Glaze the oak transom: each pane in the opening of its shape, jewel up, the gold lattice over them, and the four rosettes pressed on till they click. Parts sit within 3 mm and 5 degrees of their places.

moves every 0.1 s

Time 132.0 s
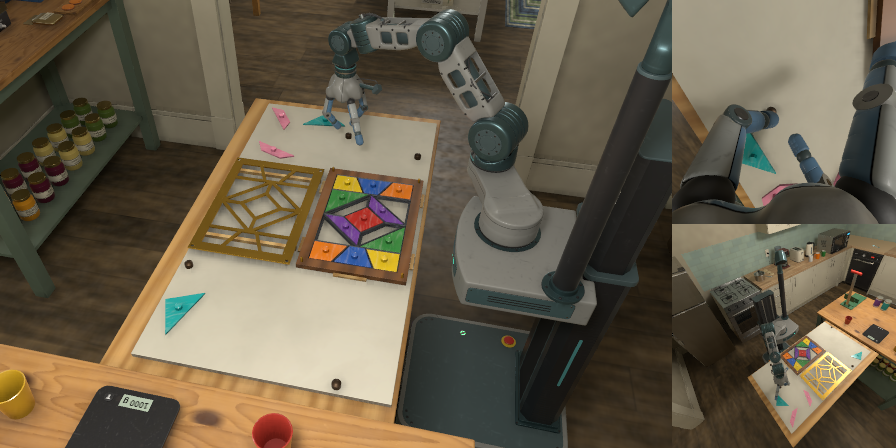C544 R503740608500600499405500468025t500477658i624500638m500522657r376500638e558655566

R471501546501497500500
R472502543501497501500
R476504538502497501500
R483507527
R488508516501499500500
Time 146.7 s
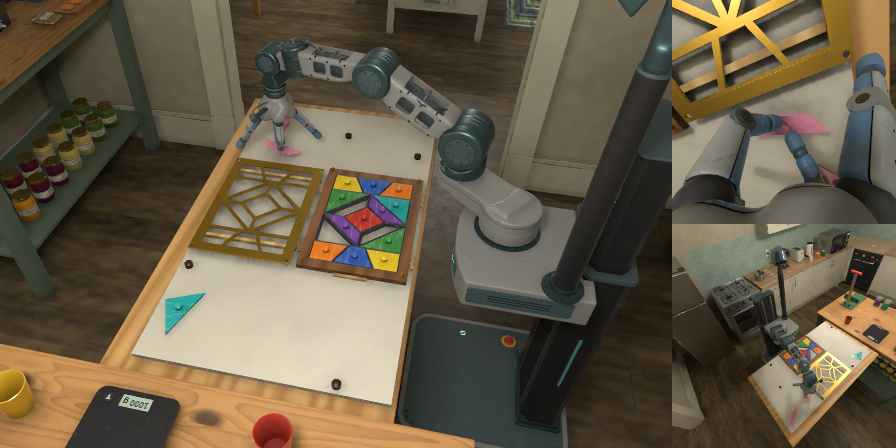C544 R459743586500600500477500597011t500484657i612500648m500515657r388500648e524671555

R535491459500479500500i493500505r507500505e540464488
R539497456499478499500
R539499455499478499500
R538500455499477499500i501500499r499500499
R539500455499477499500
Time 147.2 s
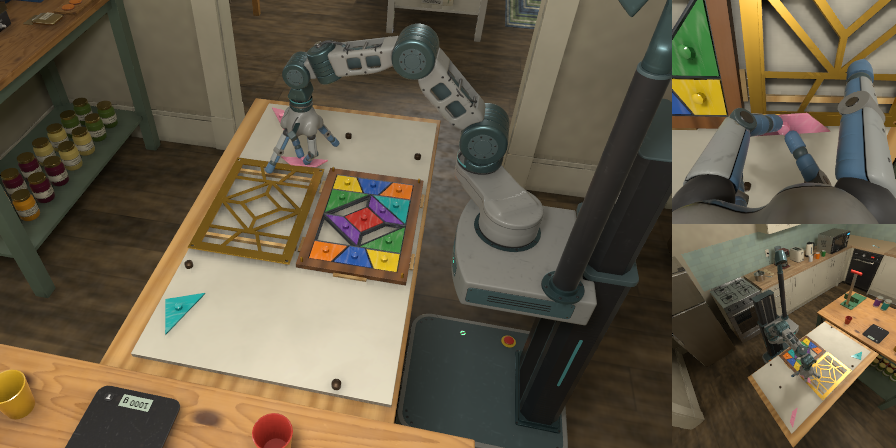C544 R478741563499600501441499581011t500484657i606500652m500515657r394500652e545653547

R539499455499478499500
R538499455499478499500i498500501r502500501
R538500455499478499500i496500502r504500502
R538500456499478499500
R536502459500479499500i496500502r504500502
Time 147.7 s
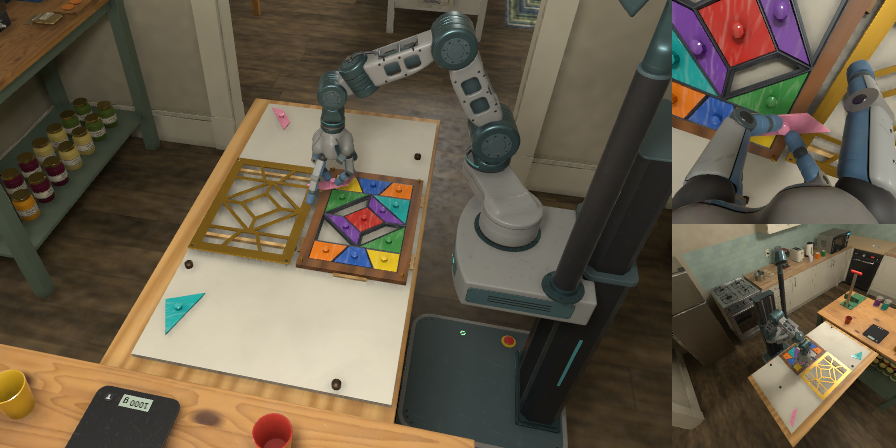C544 R498741540499600500414499551011t500484657i604500653m500515657r396500653e563643538

R532506463500481499500i496500502r504500502
R522511474499487499500i495500502r504500502
R512513485499493499500
R505509494i496500502r504500502
hold
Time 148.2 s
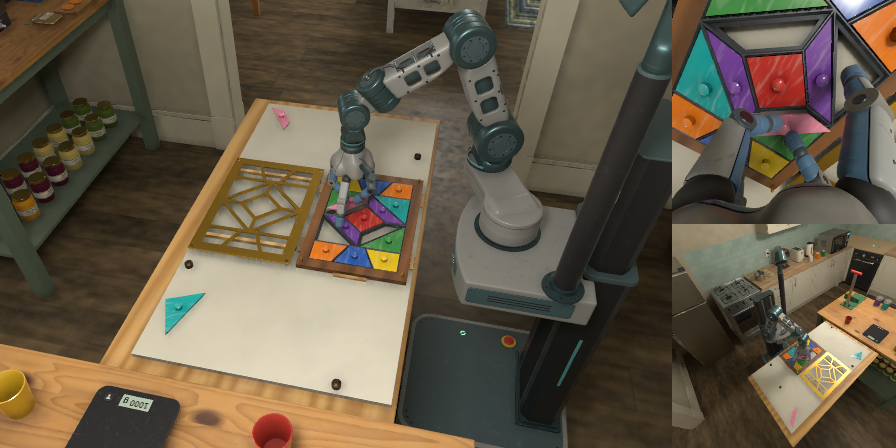C544 R508746528500600500405500532011t500484657i599500655m500515657r400500655e568641535

hold
hold
R500503500
R500505500500501500500
R500507500
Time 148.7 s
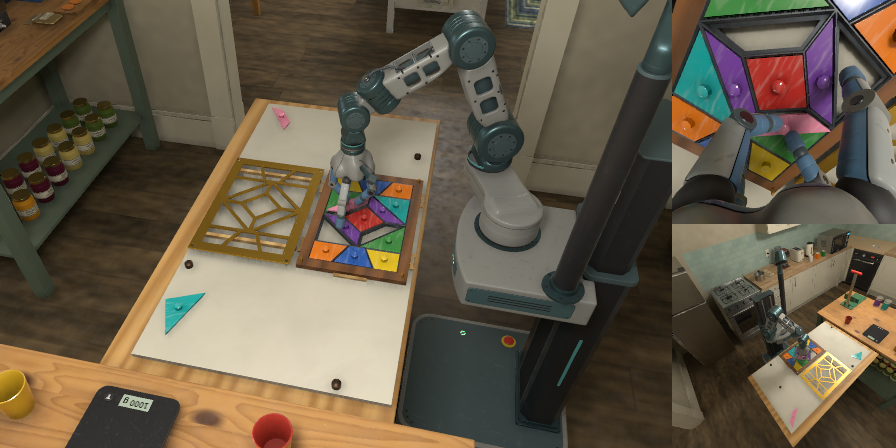C544 R508747528500600500405500532011t500484657i597500656m500515657r402500656e568642535

R500507500
R500507500
R500506500t500505498m500492497
Rt500502499m500497499
Rt500499500m500501500
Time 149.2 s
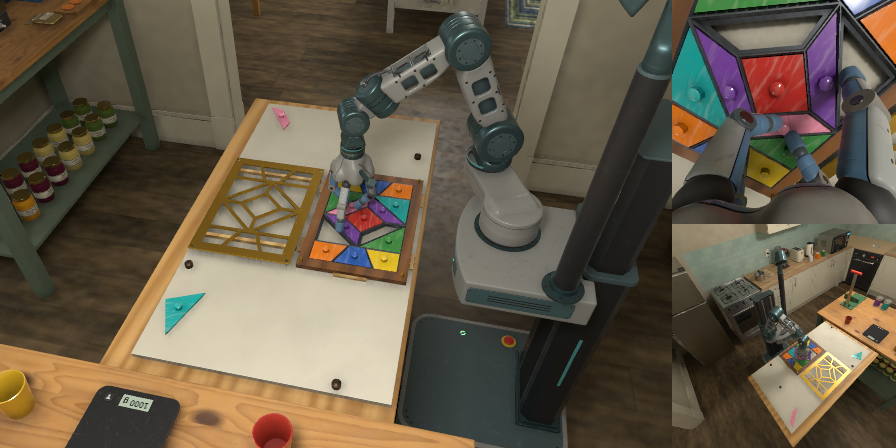C544 R508750528500600500406500533012t500484657i597500656m500515657r402500656e566642534

Rt500497500m500503500
Rt500495500m500505500
Rt500494500i513500493m500508500r487500493
Rt500494500i515500491m500509500r481500488
Rt500494501i515500491m500509501r481500487
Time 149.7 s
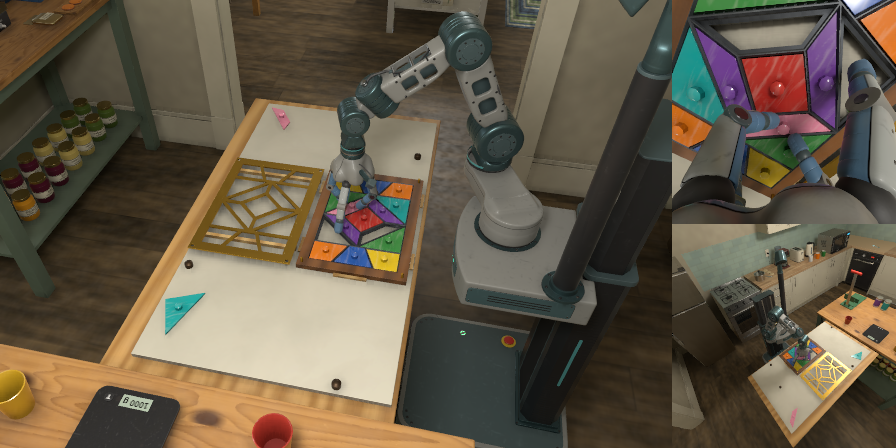C544 R508750528500600500406500533025t500478657i608500650m500522656r390500649e566642534

R500499499t500495501i514500490r485500489
R500492499i514500489m500504501r489500491
R497484498t500503499i509500493m500496499r494500496
R486479490499498502500t500507497i499500501m500490496r504500503
R474480479499495504500t500503500i503500498m500497500r498500498
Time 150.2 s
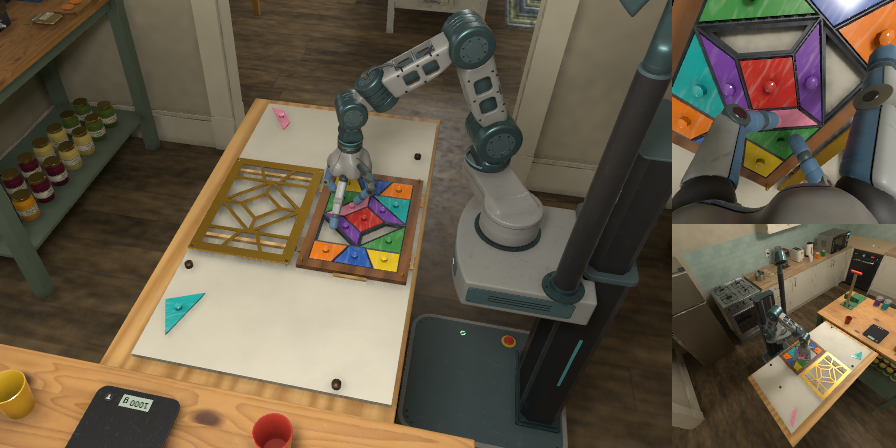C544 R504743525498600499405498531022t500479656i620500641m500520655r379500641e567641534

R463488470499493505500t500501500i502500498m500499500r499500499
R457496466499493506500t500496502i504500496m500505502r496500496e473510487
R455500464499493506500t500501500i501500499m500498500r499500500e471512485
R456500464499493507500t500498501i501500499m500502501r499500499e469512483
R455500464499492507500t500502499i499500501m500497499r501500501e471512483
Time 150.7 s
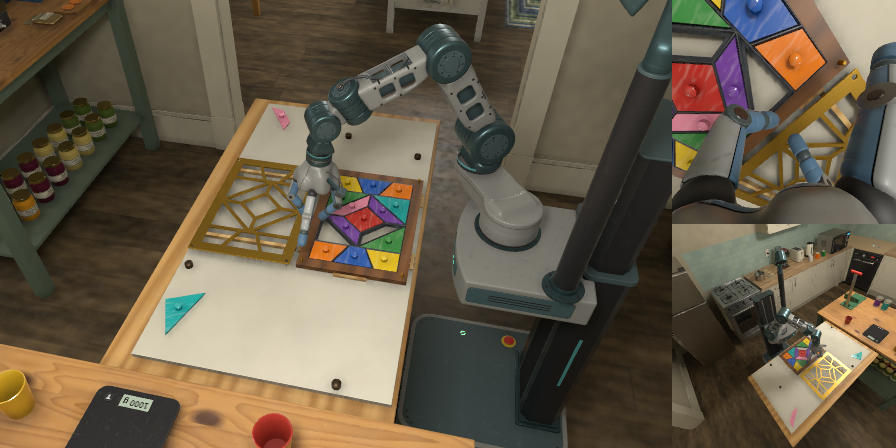C544 R482741507488599497402489518025t500478657i624500638m500521657r376500638e554645527

R455500464499492507500t500499500i501500500m500501501r499500499
R455500464499493507500m500501501
R454500464500493507500t500499501r499500499
R455500464500493507500
R455500464500493508500
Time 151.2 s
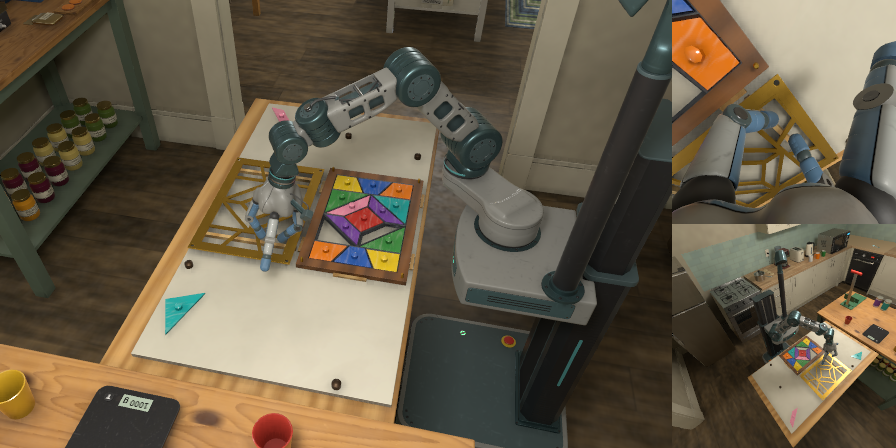C544 R458741488478597494402479505026t500477658i624500638m500522657r376500638e537653516

R455500464500493508500
R455500464500493507500
R455500464500493507500
R455500465501493508500
R455500465501493508500
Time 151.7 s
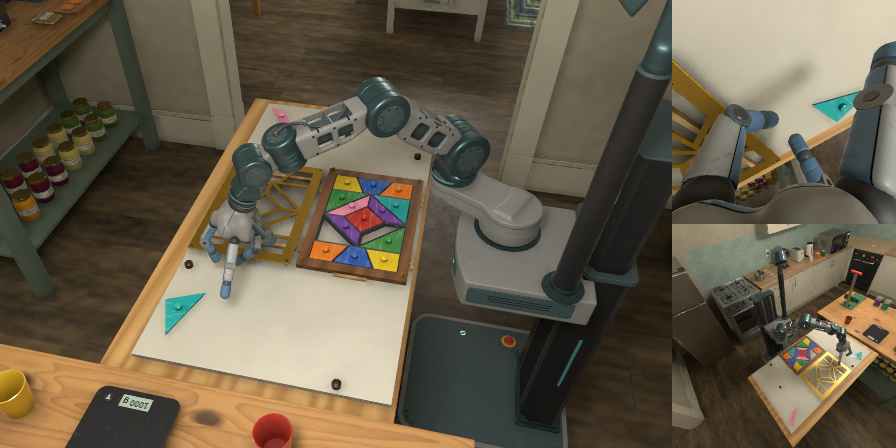C544 R434741469468594492406467492026t500477658i624500638m500522657r376500638e521662503

R454500464501493508500
R454501464501493508500e471528469
R455501464501493508500e472531468
R457500467501494507500e473531467
R461500470501495507500e477531468
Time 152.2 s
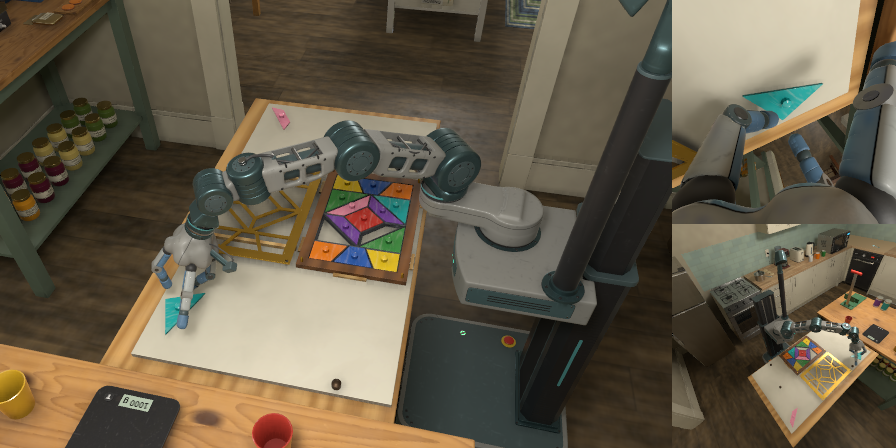C544 R410741451459590489412457480026t500477658i624500638m500522657r376500638e506677486

R470501477501496506500e483524473
R479501485e488519478
R488499493e494511487
Re499505496
R499499500500500501500
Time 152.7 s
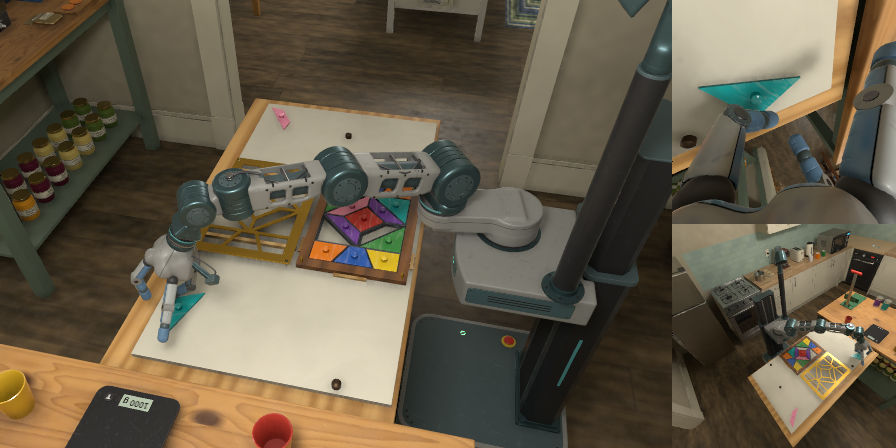C544 R403741445456589488414454478026t500477658i624500638m500522657r376500638e500686476

hold
hold
R500507501
R499514503500500501500
R499517502
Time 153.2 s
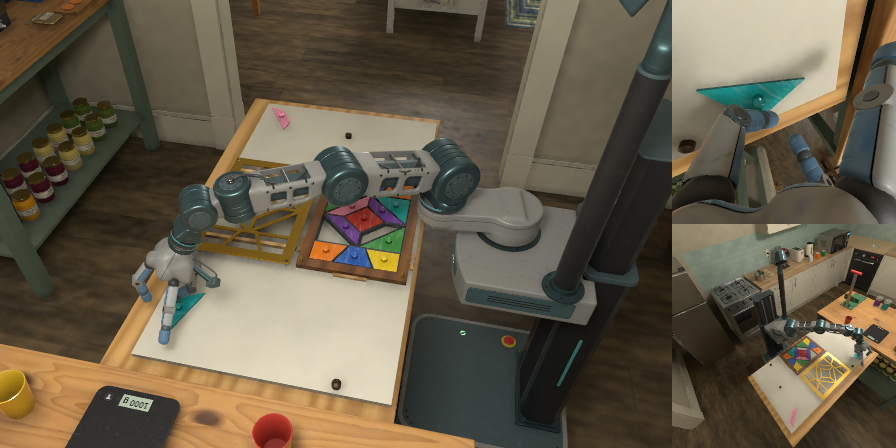C544 R403745445455588488415453477026t500477658i624500638m500522657r376500638e500687477

R500514500
R501508500
R502504500
R505501501
R509500503
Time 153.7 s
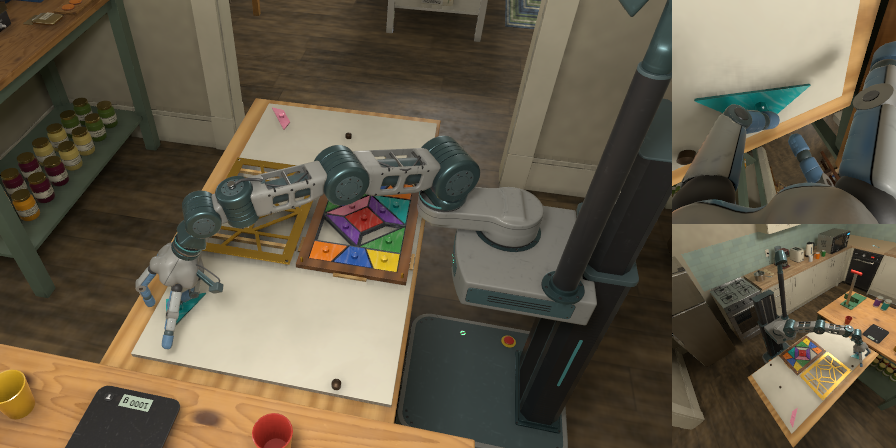C544 R404748445454588488415453478025t500478657i624500638m500522657r376500638e501687478

R518500505
R525500507
R532500509
R534500509t500498501
R533500509e524483518
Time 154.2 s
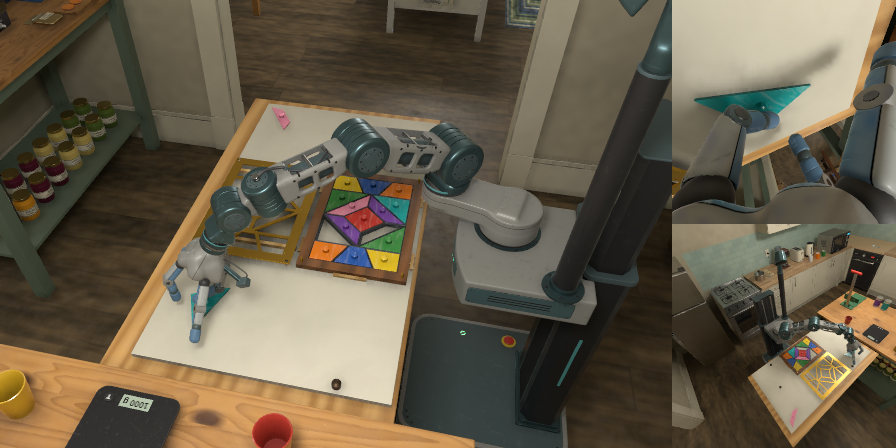C544 R418748449454588488415452478025t500478657i624500638m500522657r376500638e510676487

R529500507e520488514
R522501506
R514500503t500498500
R507495502
R502489500500501498500
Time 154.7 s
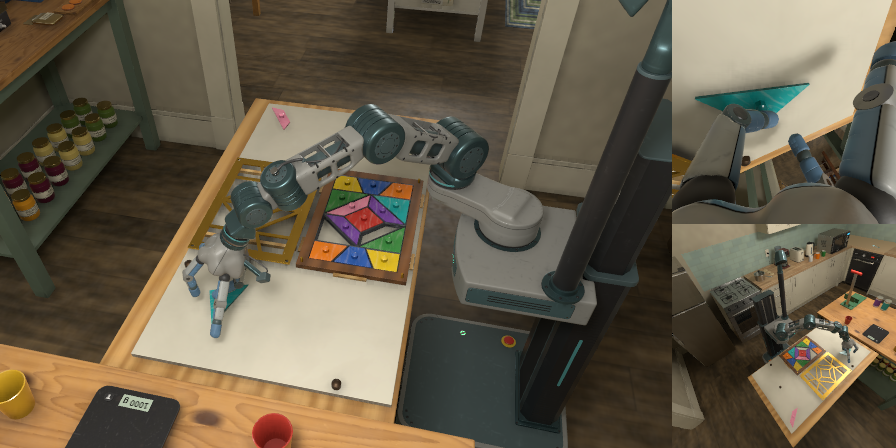C544 R427746452454588488415453478027t500477657i624500638m500522657r376500638e518671492

R502488501500505492500
R505492501500508485500t500501500
R506497501501510481500
R506499502502512480500
R507500502502513480500
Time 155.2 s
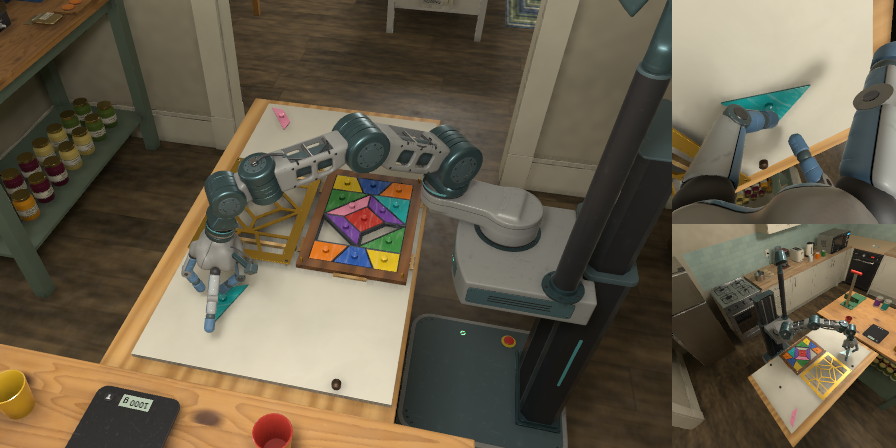C544 R430744452480598495402479493026t500477657i624500638m500522657r376500638e510673487

R507499502503512481500
R508499502503510485500
R509500502503507489500
R507500502502504494500
hold
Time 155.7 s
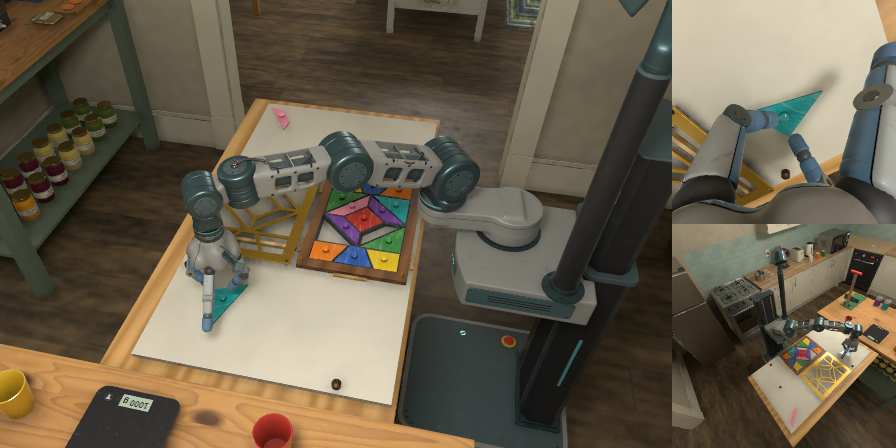C544 R435744454499600500400499506026t500477657i624500638m500522657r376500638e502679480

hold
hold
R500508499
R500515498500500499500
R500518499
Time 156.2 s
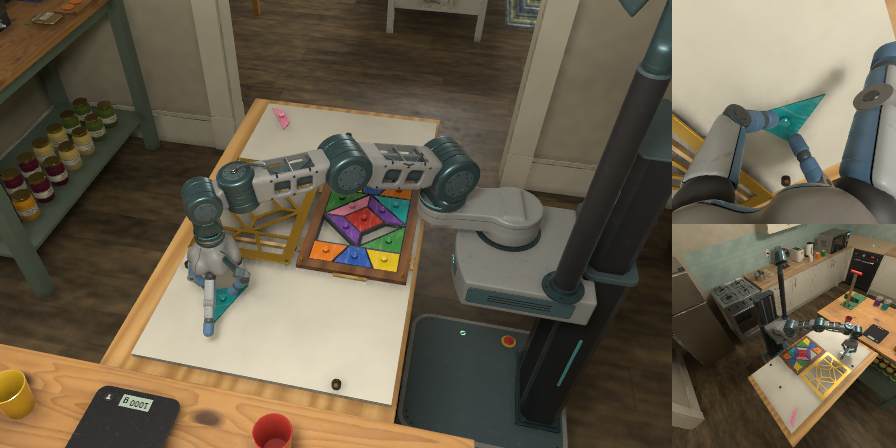C544 R435748453500600500400500506026t500477657i624500638m500522657r376500638e502681479

R499515499
R500512501
R500509500t500505500m500495500
R500506500
Rt500505500
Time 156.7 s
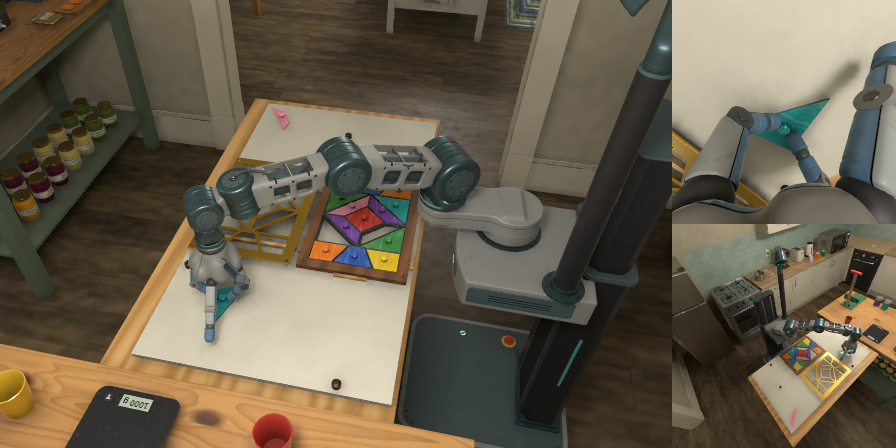C544 R435752453500600500400500506017t500482657i624500638m500518657r376500638e501683479

R500504500t500505500m500496500
Rt500504500m500496500
Rt500499500m500501500
Rt500502499i499500501m500496498r501500501
Rt500505497i496500504m500491495r507500506
R500502500t500506497i493500506m500490495
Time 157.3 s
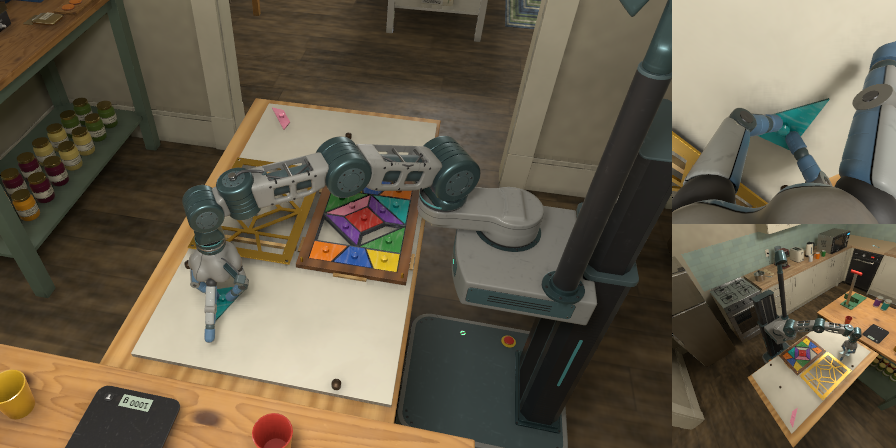C544 R435752453500600500400500506013t500484657i623500639m500516657r377500639e501683479

R500495500i493500506r507500506
R502486502500499500500i493500506r507500505e502495503
R510475508500493501500i493500505m500491496r507500505e509484512
R520470517500486500500i493500505r507500505
R531478528500481500500i493500505r507500505
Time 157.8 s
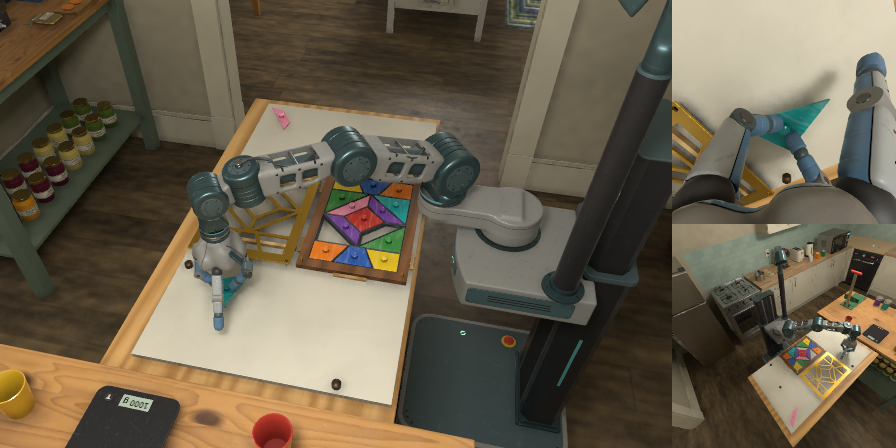C544 R439744456500600500400500496012t500485656i612500648m500516656r388500648e505676484

R539490534500478499500i493500505r507500505
R544497537500477499500i494500504r507500504
R545499537499477499500i498500501r505500503
R545499537499477499500
R544499538500477499500i500500499r503500502
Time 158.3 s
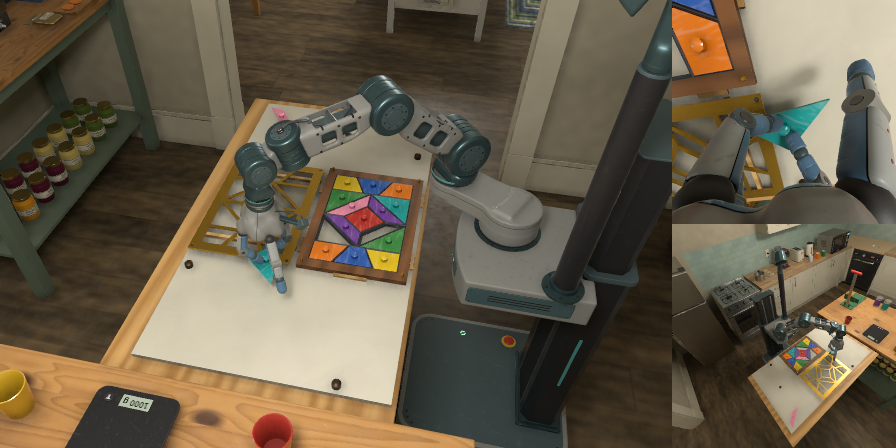C544 R460741475499600500410499456012t500485656i606500652m500516657r397500653e525660504

R543499537500477499500i497500501
R543500537500477499500i495500502r502500501
R544500537500477499500i493500504r500500499
R543500537500477499500
R540502534501479499500i495500502r501500500
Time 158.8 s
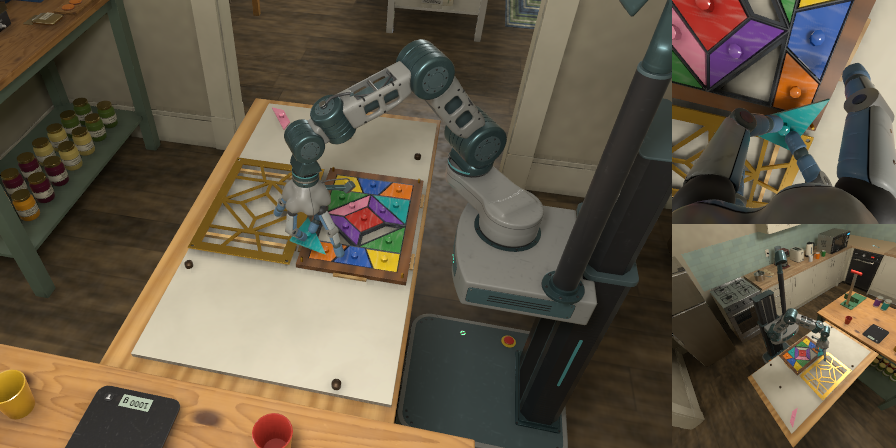C544 R483741494499600499436499423012t500485656i600500655m500516657r399500654e546649519

R535506530501481499500r504500502
R525510521500487499500
R514512512500493499500e508502507
R505509505500497499500e501504502
Re499502500
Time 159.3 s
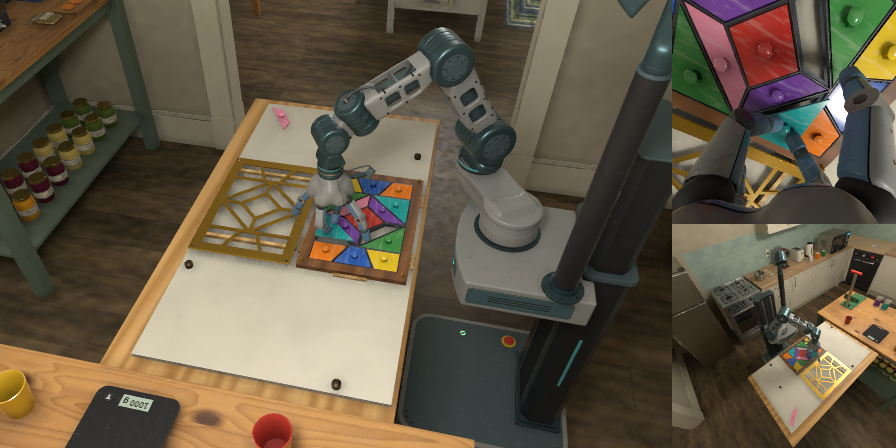C544 R495746504500600500454500411012t500485656i597500656m500516657r402500656e555646525

hold
hold
R501502500
R501505500501499500500
R501507500
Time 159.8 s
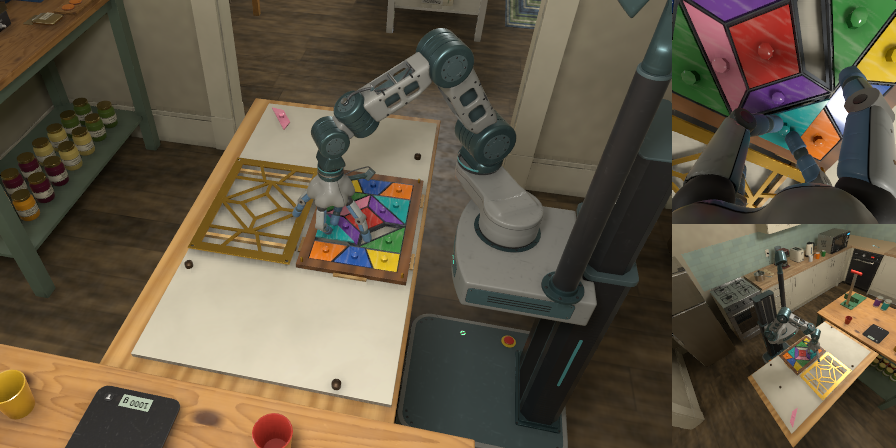C544 R495747504500600500455500411012t500485656i597500656m500516657r403500656e555647524

R500507500
R500506500
R500506500t500504498m500493497
Rt500501499m500498499
Rt500499500m500501500
